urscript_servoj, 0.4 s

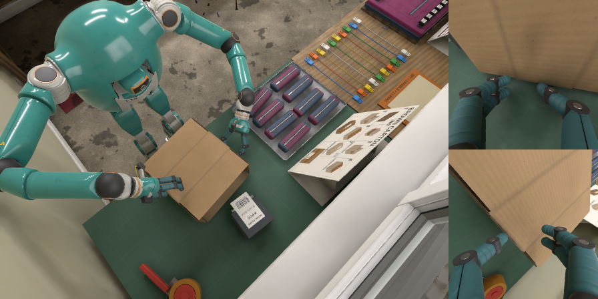R joints 101 74 -72 99 108 -59 -23, 569 -152 205, 22 48 -85, 32 79 52, 55, tips 0 -34 145, 12 38 146, -12 38 146. L joints 38 49 -22 100 81 -46 38, 550 143 21, 43 -72 -55, -90 -38 -21, 42, tips 0 31 146, 12 -28 147, -12 -28 147. Torso joints 419. Base. Camera 864 -148 1096, -30 23 -93, 66 75 -2
servoj([1.7676, 1.2967, -1.2482, 1.7290, 1.8828, -1.0359, -0.3962]) # right
rq_move(144) # right
set_thumb([0.000, -0.034, 0.145]) # right
set_index([0.012, 0.038, 0.146]) # right
set_middle([-0.012, 0.038, 0.146]) # right
servoj([0.6704, 0.8534, -0.3768, 1.7475, 1.4199, -0.7968, 0.6564]) # left
rq_move(170) # left
set_thumb([0.000, 0.031, 0.146]) # left
set_index([0.012, -0.028, 0.147]) # left
set_middle([-0.012, -0.028, 0.147]) # left
set_torso([0.419])
set_base([0.000, 0.000, 0.0000])

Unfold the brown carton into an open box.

servoj([1.8615, 1.1300, -1.3288, 1.8312, 1.6354, -1.0794, -0.0417]) # right
rq_move(133) # right
set_thumb([0.000, -0.039, 0.146]) # right
servoj([0.6982, 0.8424, -0.3868, 1.7234, 1.4495, -0.8181, 0.6189]) # left
rq_move(166) # left
set_thumb([0.000, 0.032, 0.146]) # left
